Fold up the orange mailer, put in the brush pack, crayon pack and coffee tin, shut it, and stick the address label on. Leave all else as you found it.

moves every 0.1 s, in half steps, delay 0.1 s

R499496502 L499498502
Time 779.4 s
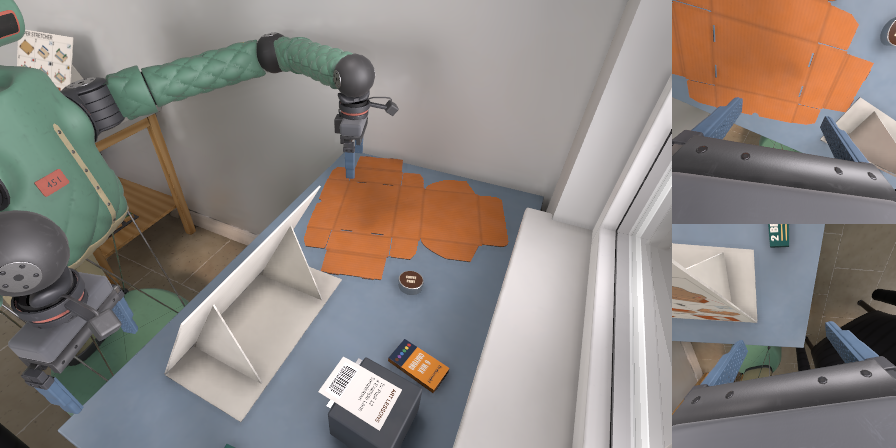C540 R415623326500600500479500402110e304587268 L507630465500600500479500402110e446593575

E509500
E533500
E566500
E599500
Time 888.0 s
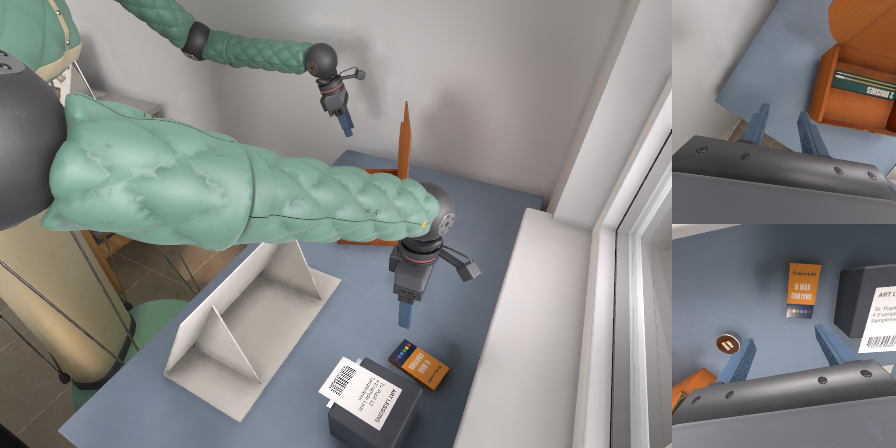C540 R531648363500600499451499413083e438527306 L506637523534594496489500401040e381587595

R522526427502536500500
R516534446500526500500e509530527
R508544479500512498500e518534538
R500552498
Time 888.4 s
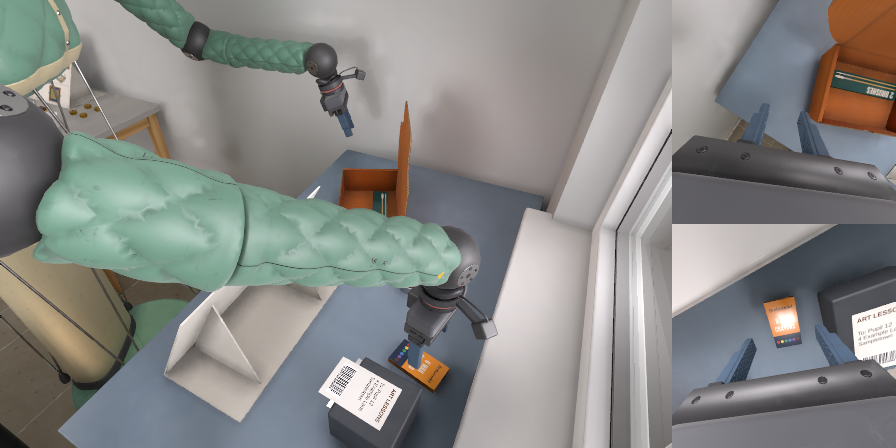C540 R536656350500600501433500426083e437532308 L506637523534594496489500401040e381587595

R496556502
R498540504
R496516502
hold
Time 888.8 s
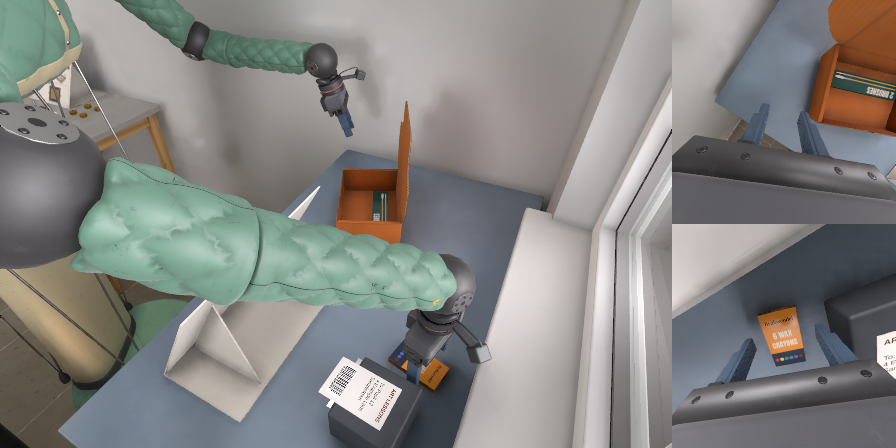C540 R536667350500600500433500426083e438538312 L506637523534594496489500401040e381587595

hold
R498496500
hold
L498498502
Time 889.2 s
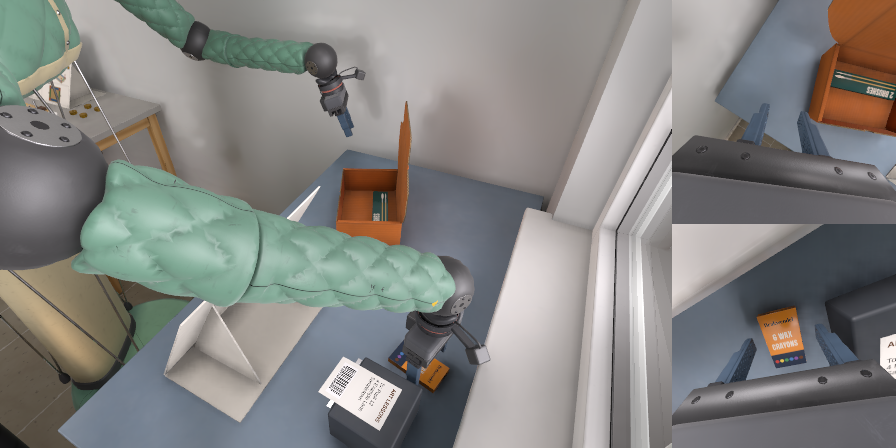C540 R536667350500600500433500426083e438538312 L506637523534594496489500401040e381587595

hold
hold
hold
R498508502500498500500
R498520504
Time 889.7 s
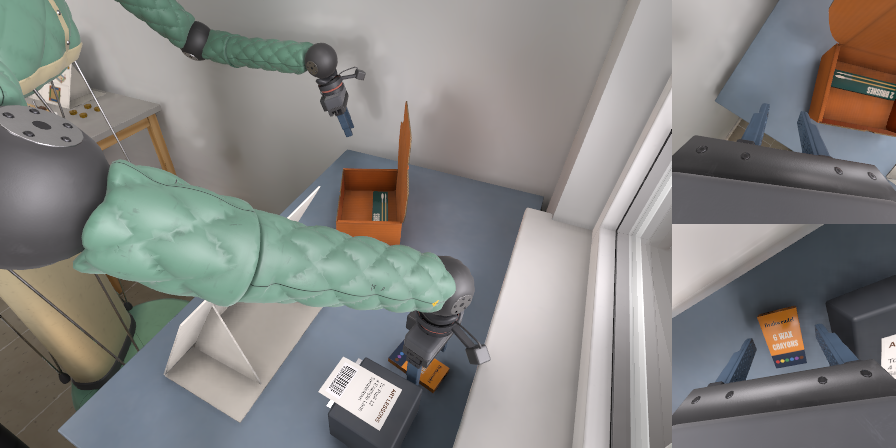C540 R536668350500600500433500426083e438539313 L506637523534594496489500401040e381587595

R497526506
R498524504498498500500 L498498502
R498512502
hold
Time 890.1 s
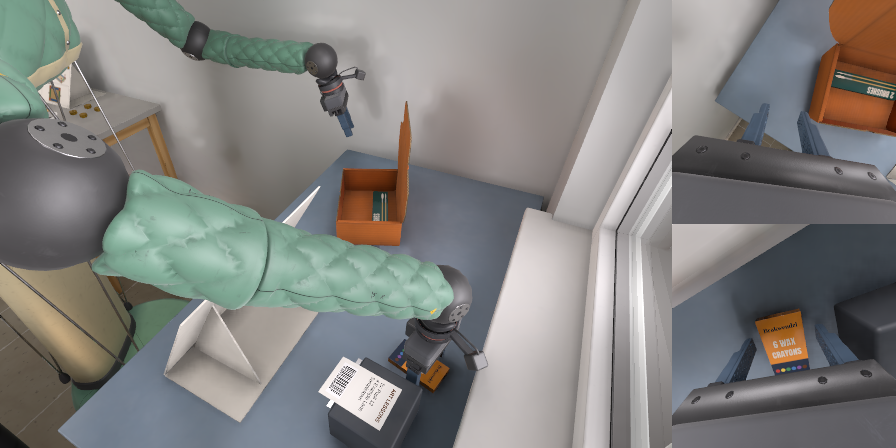C540 R536673351500600500434500425083e439542316 L506637523534594496489500401040e380587595

R496496500
R496496500500500500463
hold
hold
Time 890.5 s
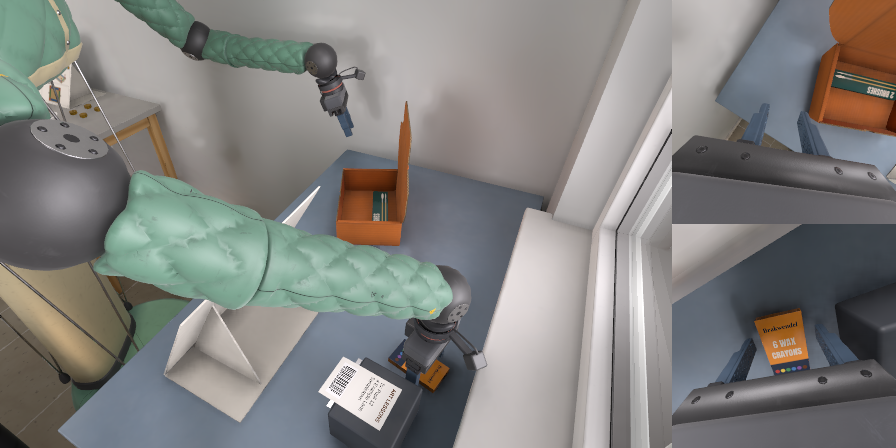C540 R536673351500600500434500425070e439542316 L505637523534594496489500401040e380587595

hold
hold
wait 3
R498492500500500500490
R498468500e511490507
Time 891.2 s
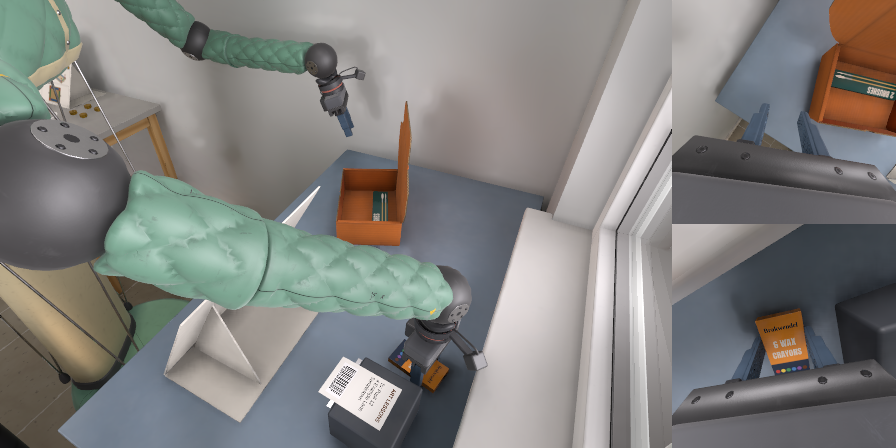C540 R536673351499600500434500425054e439542316 L506637523534594496489500401040e380587595

R495442507500498500500e507472493
R483436528500486500500e503470488
R465448550500472500500e505474491
R459452563500464500500
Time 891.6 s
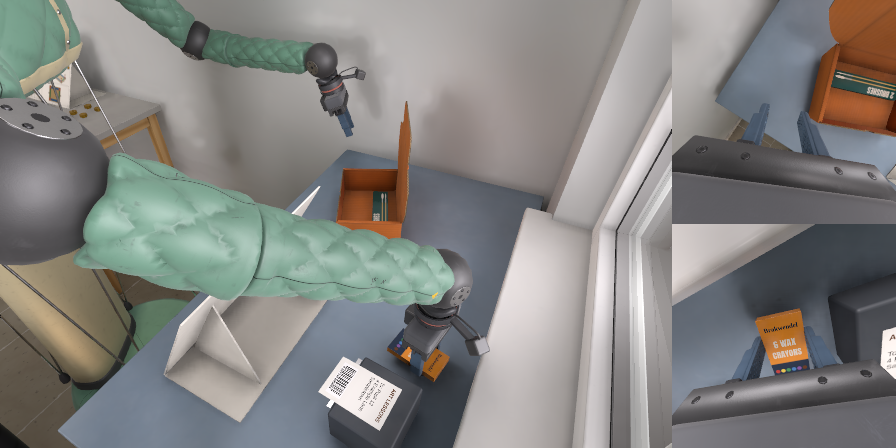C540 R533663355500600500440500420054e438533310 L506637523534594496489500401040e380587595

R459452563500464500500
R459452563500464502500
R459454563500464502500
R461454561500464502500
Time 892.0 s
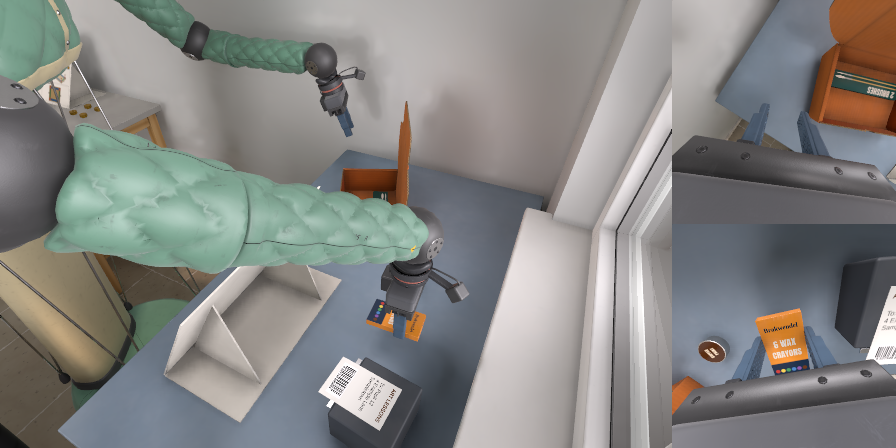C540 R523652370500600500468500405054e437528306 L506637523534594496489500401040e380587595

R459454561500464500500e513478507
R457452563500464500500
R459450565500464502500
R459454563500466502500
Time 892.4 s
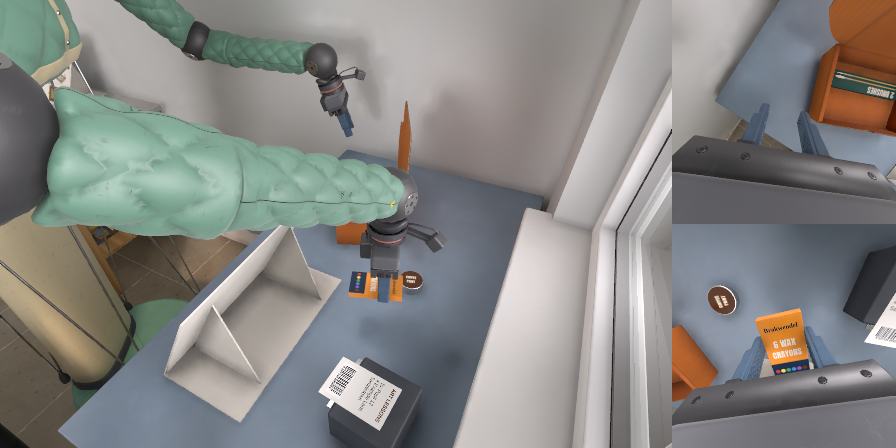C540 R515644382500600500492500400054e438522305 L506637523534594496489500401040e380587595

R459454563500466500500
R459454563500464500500e520486520
R463456565500464500500e525484525
R470462570500464500500e530486533
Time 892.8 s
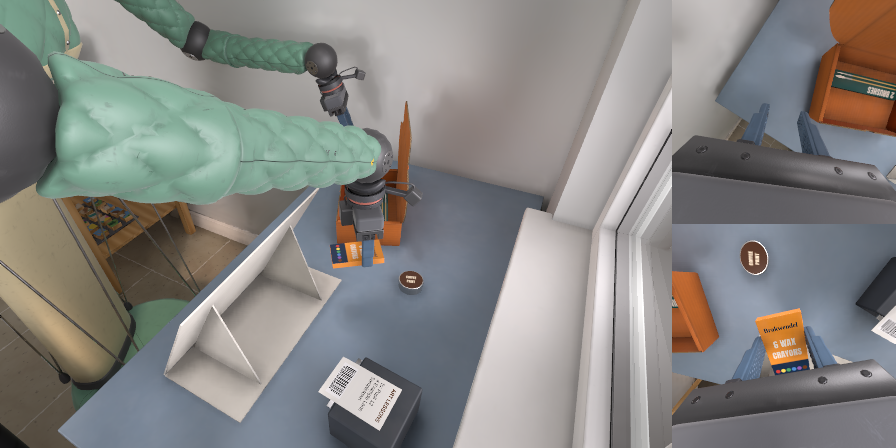C540 R507634396500600500519499402054e441517307 L506637523534594496489500401040e380587595

R478472571500464502500
R491482578500464502500
R499492583500464500500
R504496586500464500500e546510573
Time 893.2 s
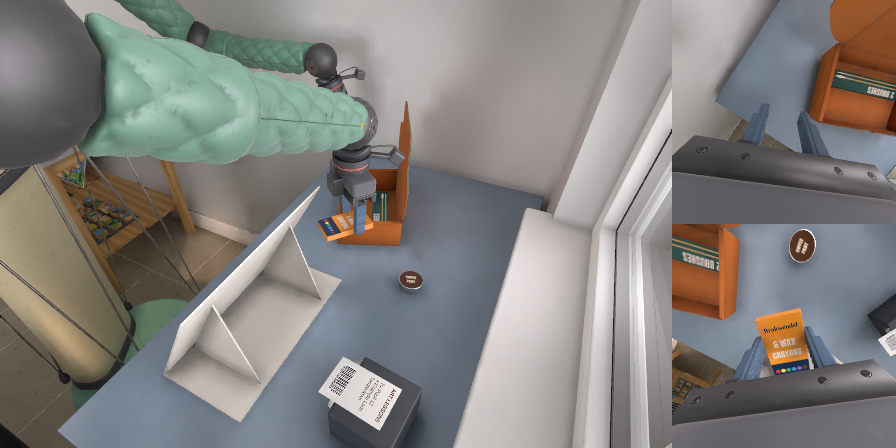C540 R504629415500600500548500412054e448517316 L506637523534594496489500401040e381587595

R505498584500464500500e545508575
R507496584500466500500e541510576
R505496584502466500500e539510578
R505496582502466498500
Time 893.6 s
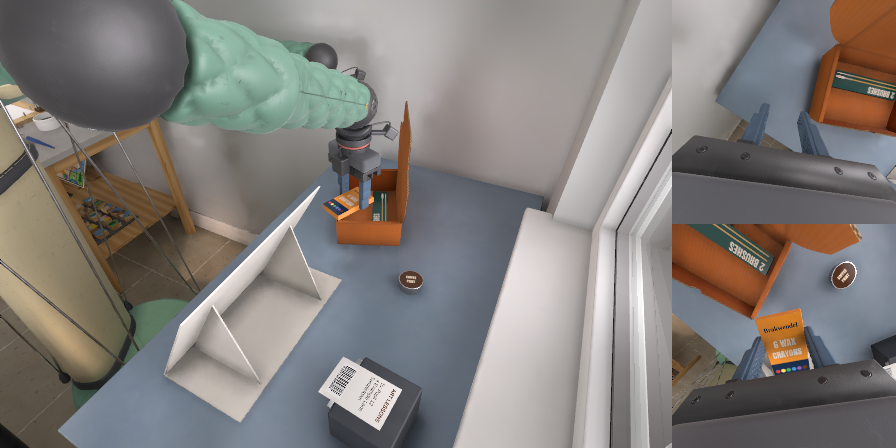C540 R506629432499600499568500426054e457518332 L506637523534594496489500401040e380587595

R507496582500464498500
R507496584500464500500
R505498580500466500500e527514581
R505504576500464500500e525512582
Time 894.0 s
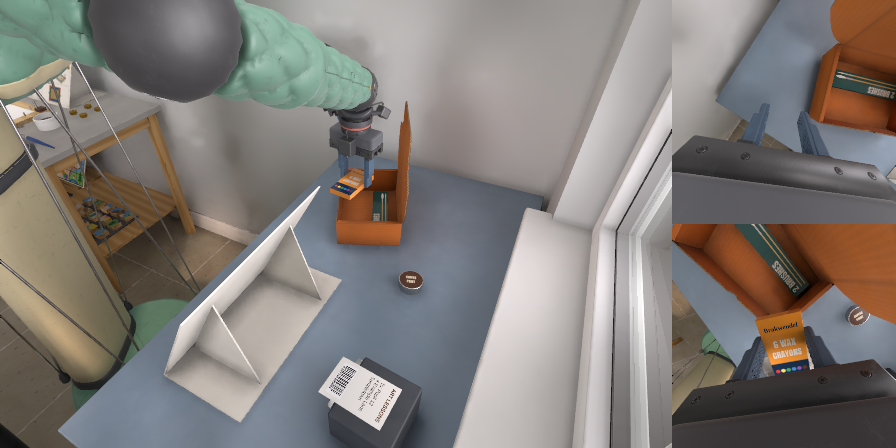C540 R508629451500600500585500448054e463519347 L506637523534594496489500401040e380587595

R505514564502464500500e518518572
R501534546502464500500
R499554526500464498500
R499570508500464498500
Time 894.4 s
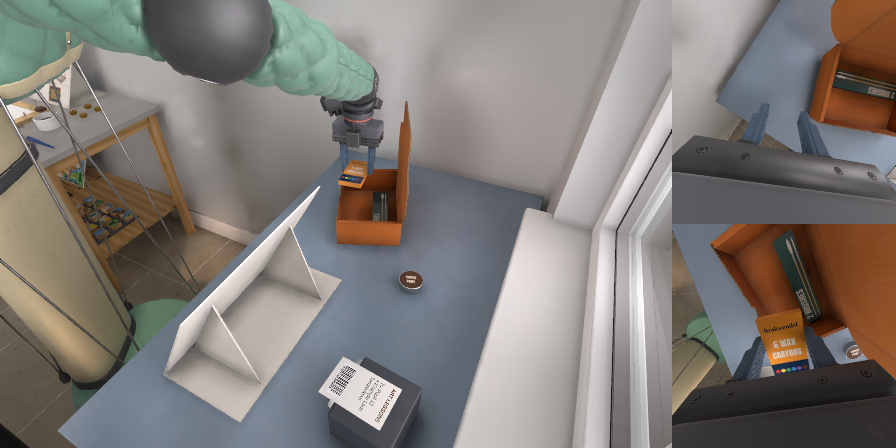C540 R509636463500600500596500473054e466524359 L506637524534594496489500401040e381587595

R500570500502468498500e496546537
R498546496502480500500
hold
R498496498
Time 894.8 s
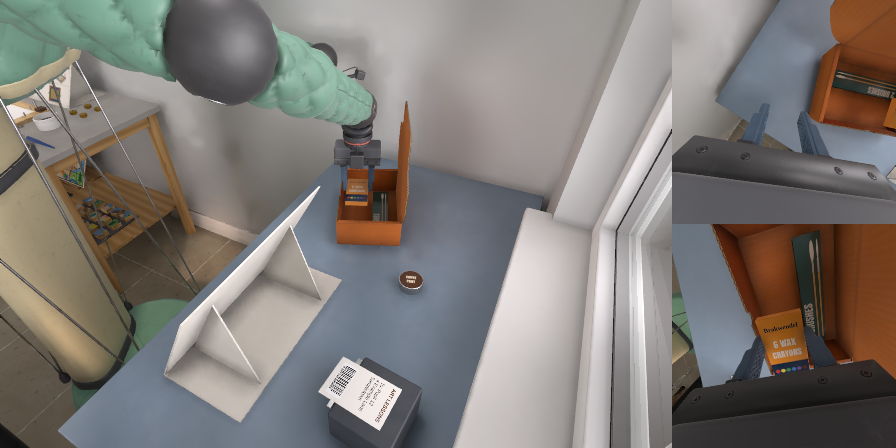C540 R509648464500600500600500492054e465529363 L506637523534594496489500401040e381587595

hold
hold
hold
L500496496
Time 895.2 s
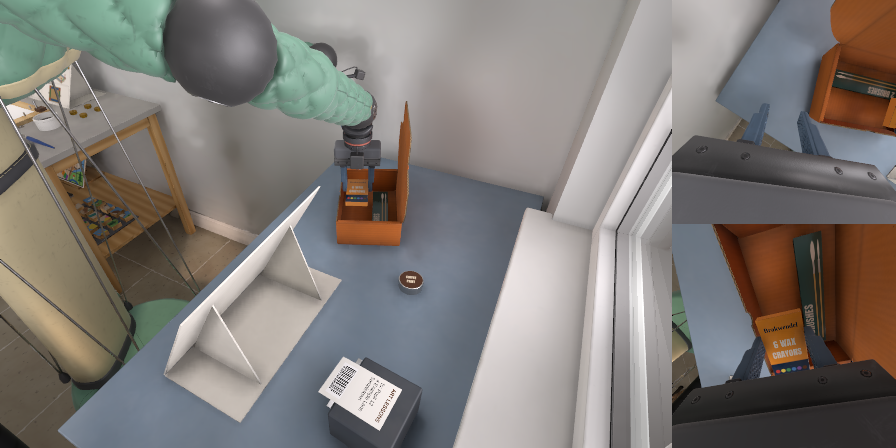C540 R509648464500600500600500492054e465529363 L506637523534594496489500401040e380587595

L499496494
hold
hold
hold
R498522498
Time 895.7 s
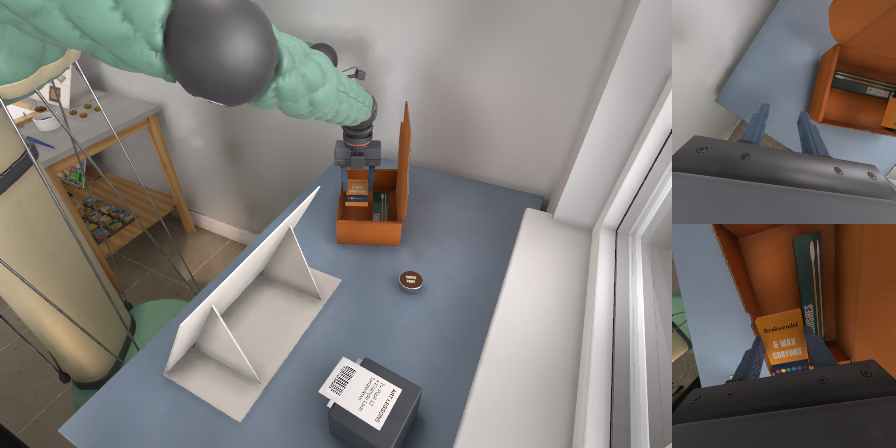C540 R509648464500600500600500492054e465529363 L506637523534594496489500401040e381587595

R498548498
R496560496
R500558496e492542533
R498560496
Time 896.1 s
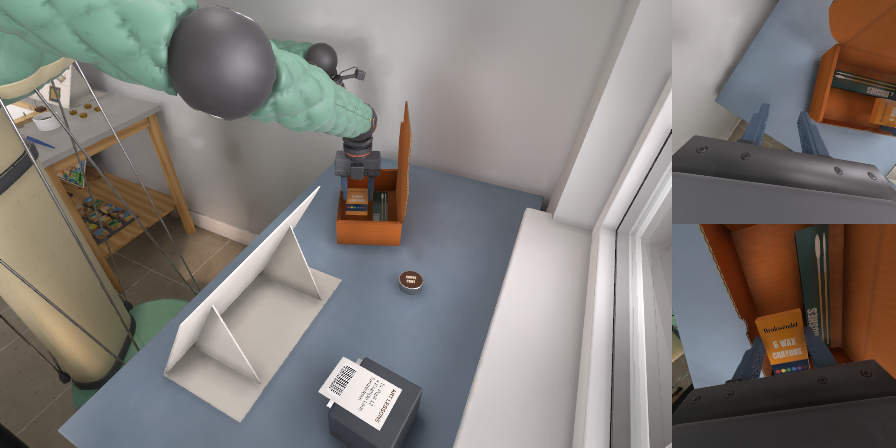C540 R509659464500600500600500492054e463537366 L506637523534594496489500401040e381587595

R496554498
R496544498
R500532498
R506514497
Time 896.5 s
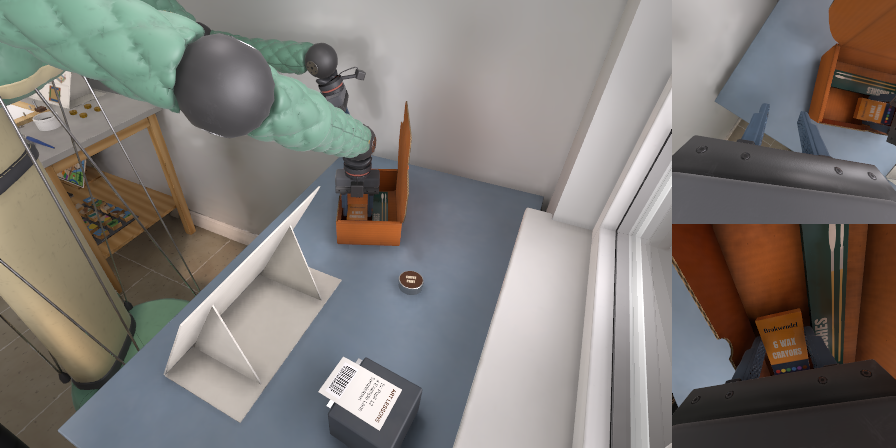C540 R509670464500600500600500492054e461544370 L506637523534594496489500401040e381587595

R512504497
R518498498
R518498496498500500510
hold
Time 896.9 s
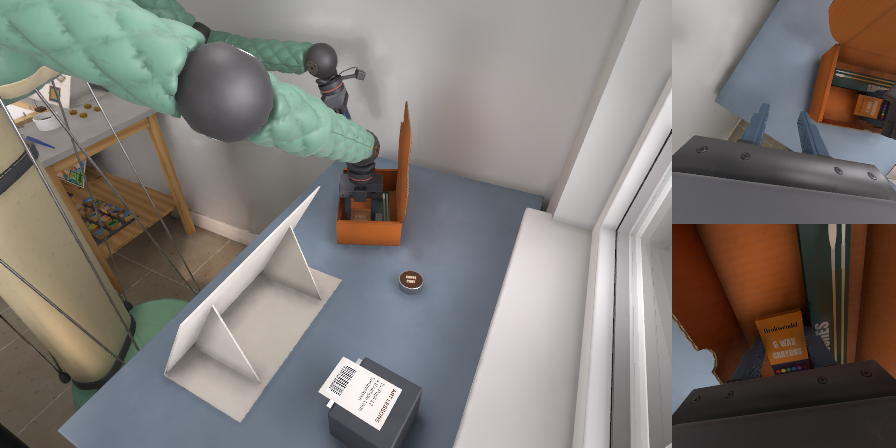C540 R512672464500600500600500492054e461545372 L506637523534594496489500401040e381587595

R502496498
hold
hold
hold
R498492498
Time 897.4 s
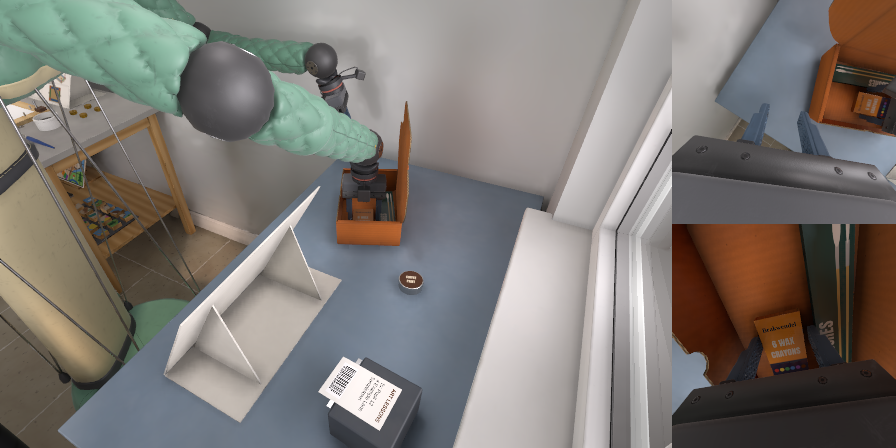C540 R513672464500600499600500492064e461545372 L506637523534594496489500401040e381587595

R498468498e504488504
R498440498e511468493
R498428498e511464487
R496430498e509468489
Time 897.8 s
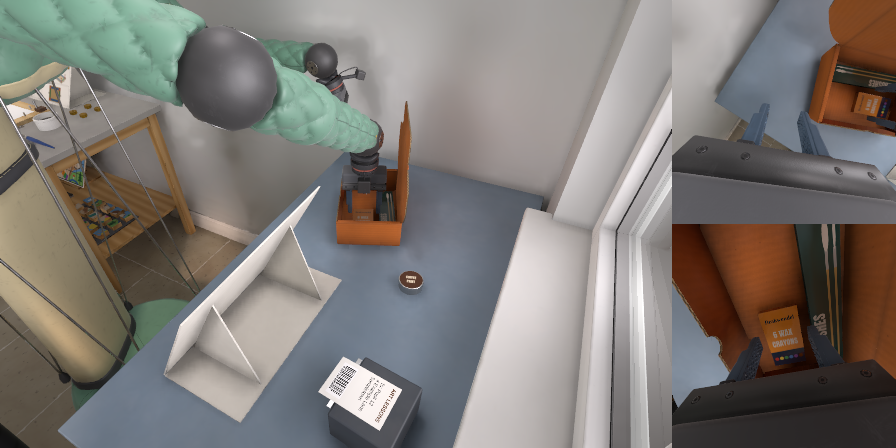C540 R513660464500600499600500492064e463538368 L506637523534594496489500401040e381587595

R498430498e509468491
R499432494500504500500e509468491
R501450474500516500500
R504470447500528500503
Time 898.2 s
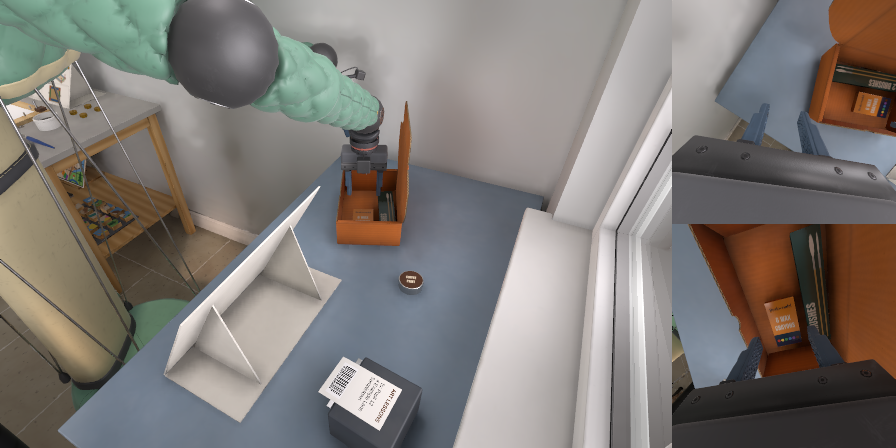C540 R513648461500600499599499487064e465529362 L506637523534594496489500401040e381587595

R503480435500534500500
R503478435502536500504
R503478437500536500500e489494459
R505480435500536500500e490492461
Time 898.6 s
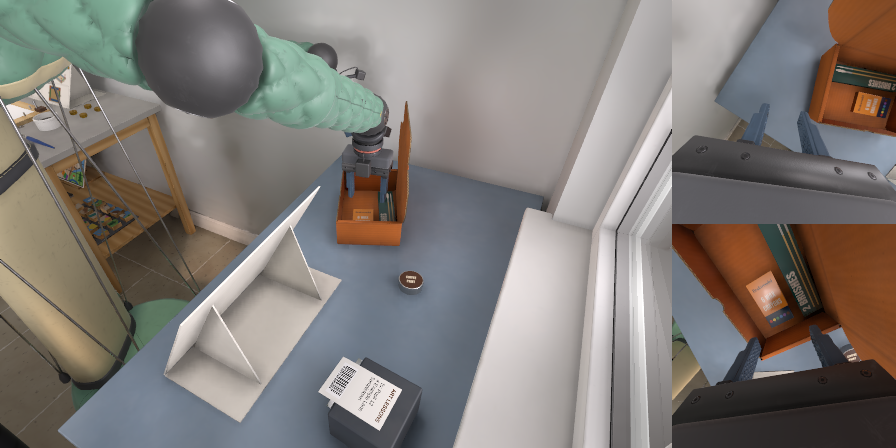C540 R514644447500600499592499461069e462527349 L506637523534594496489500401040e381587595

R503478439500536500500e488494461
R503480437500534502504e486496461
R503480437500534502500
R503480435500536500500
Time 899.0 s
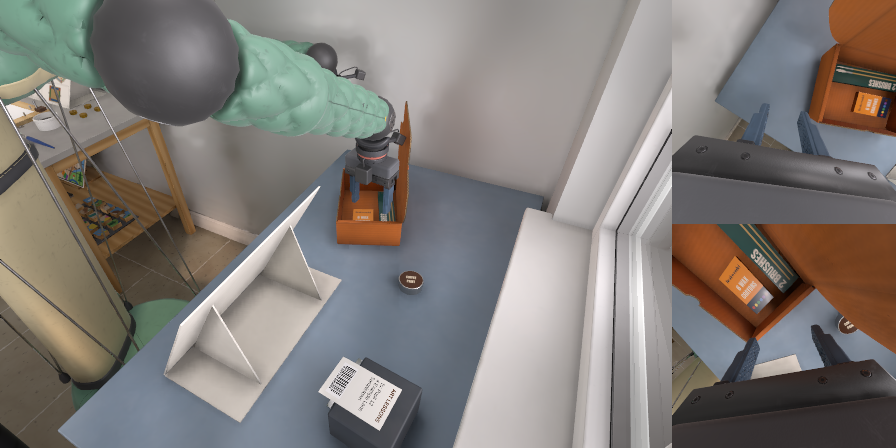C540 R516640434500600500578500437073e459523338 L506637523534594496489500401040e381587595

R503478435500536500500
R503478435500534500504
R505478435500536500500e484492466
R503480437500536500500e486488469
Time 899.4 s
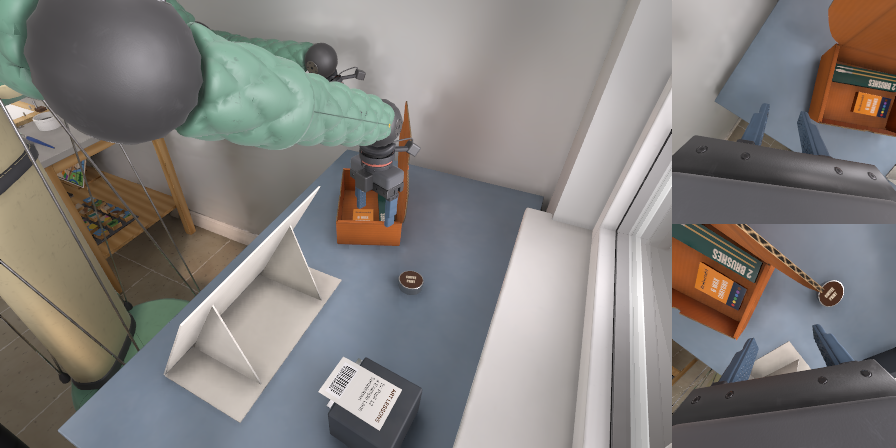C540 R517635418500600500555500416077e454521327 L506637523534594496489500401040e381587595

R503478437500534500500
R505478437500534500503
R505480439500536500500
R506486445500536500500
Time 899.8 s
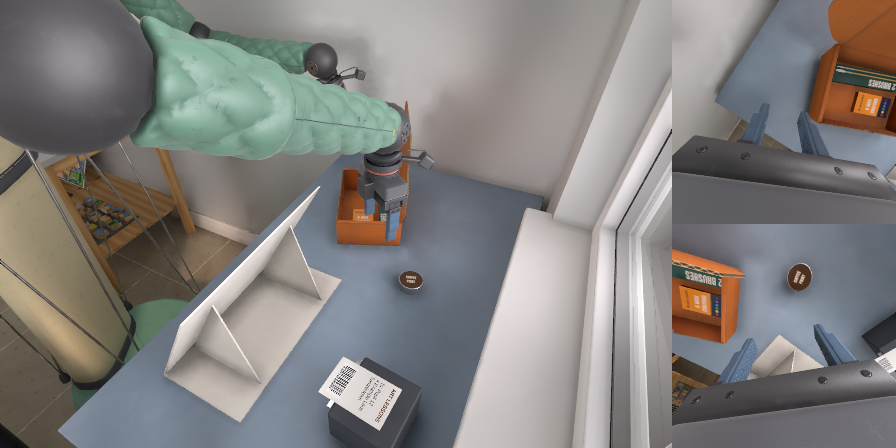C540 R518632404500600500530500405080e448518317 L506637523534594496489500401040e381587595

R511496456500534500500
R517506470500534500500e503510508
R523520485498536500500
R528532501498536500500
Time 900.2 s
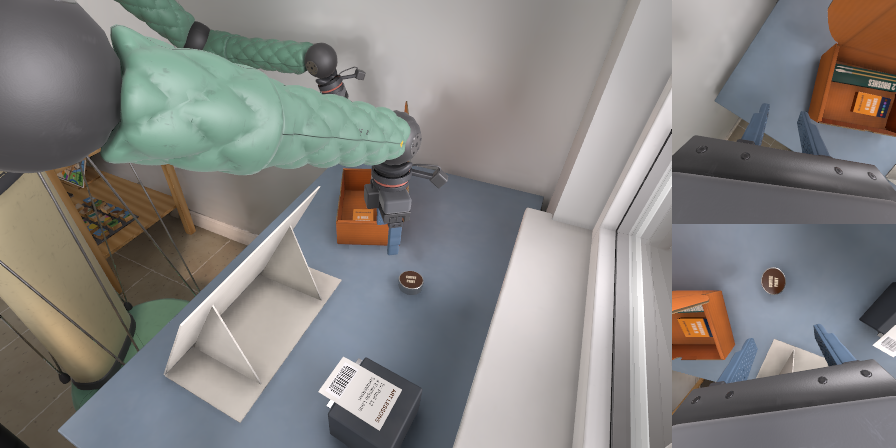C540 R522634399499600500507500400080e447519315 L506637523534594496489500401040e381587595

R533542510500534500500
R536544514500534498500
R536544514500536498500
R534546514500536500500e523542564
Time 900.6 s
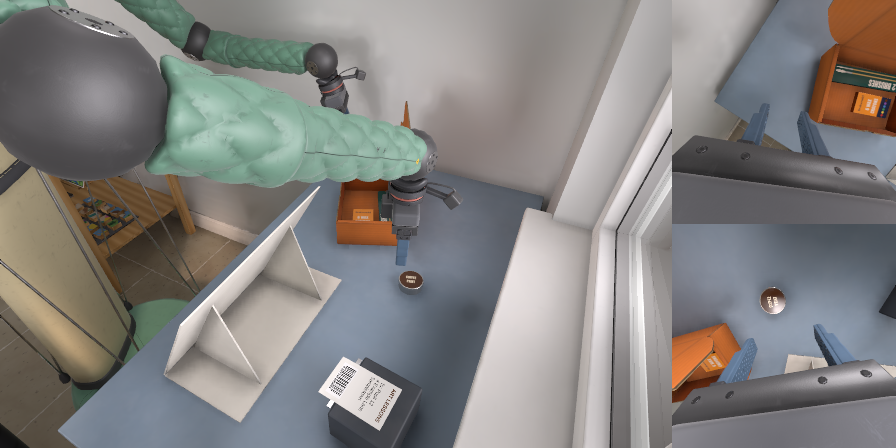C540 R530644401499600500480500402080e450527324 L506637523534594496489500401040e381587595

R536548516500536498500
R532546515500532498500
R517546508500518498500
R504544504500506498500
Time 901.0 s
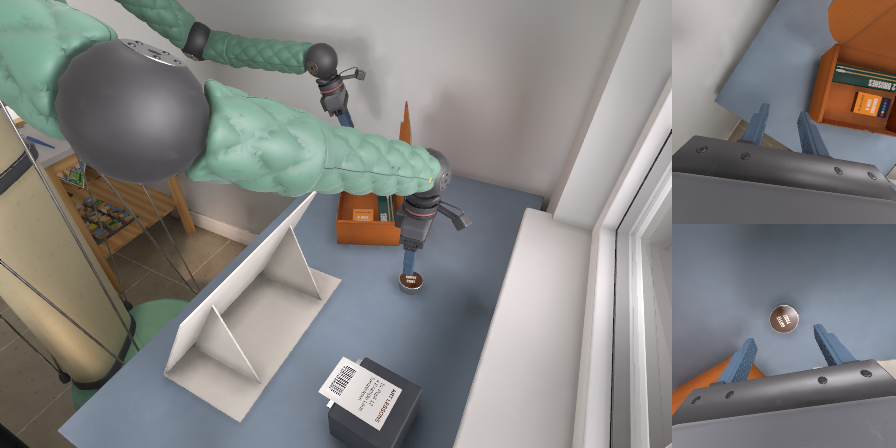C540 R537657405499600500458499409080e453535334 L506637523534594496489500401040e381587595

R498546498
R498542498e505534542
R496524498
R498504500
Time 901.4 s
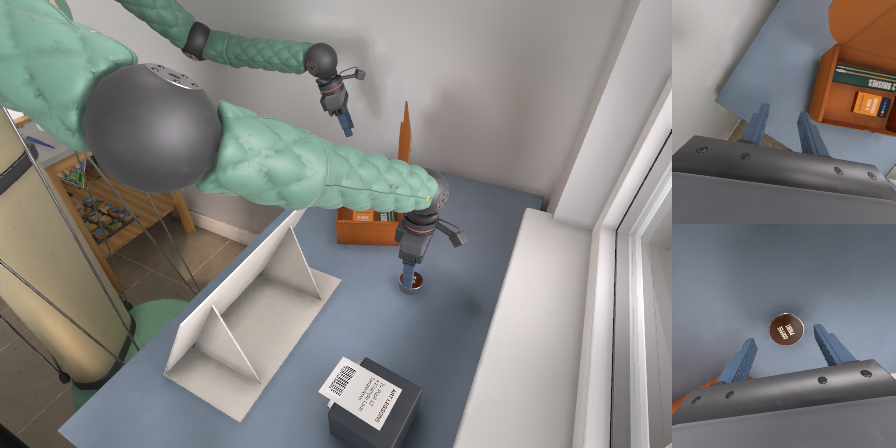C540 R537664405499600500458500409080e453540338 L506637523534594496489500401040e381587595

hold
hold
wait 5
R496508498
R496520496
